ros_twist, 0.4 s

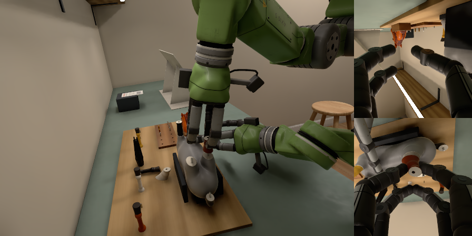R 597 -84 159, 16 -16 -97, 35 93 -10, 14, tips 18 -14 146, 18 16 145, -18 5 146, -18 -6 145. L 494 -215 79, 37 -90 -22, 93 37 7, 21, tips 18 4 145, 18 -33 147, -18 -33 146, -18 107 125. Base. Camera 733 260 359, -24 -89 -38, -94 31 -12

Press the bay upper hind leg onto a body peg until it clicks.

right_twist: {linear: {x: 0.000, y: 0.001, z: -0.015}, angular: {x: 0.00, y: 0.00, z: 0.00}}
right_gripper: {position: 0.000}
right_thumb: {thumb_x: 0.000, thumb_y: 0.003, thumb_z: -0.001}
right_index: {index_x: 0.000, index_y: 0.003, index_z: 0.003}
right_middle: {middle_x: 0.000, middle_y: 0.000, middle_z: 0.000}
right_ring: {ring_x: 0.000, ring_y: 0.000, ring_z: 0.000}
left_twist: {linear: {x: 0.000, y: 0.000, z: 0.000}, angular: {x: 0.00, y: 0.00, z: 0.00}}
left_gripper: {position: 0.022}
left_thumb: {thumb_x: 0.000, thumb_y: 0.000, thumb_z: 0.000}
left_index: {index_x: 0.000, index_y: 0.000, index_z: 0.000}
left_middle: {middle_x: 0.000, middle_y: 0.000, middle_z: 0.000}
left_ring: {ring_x: 0.000, ring_y: 0.000, ring_z: 0.000}
cmd_vel: {linear: {x: 0.000, y: 0.000}, angular: {z: 0.000}}
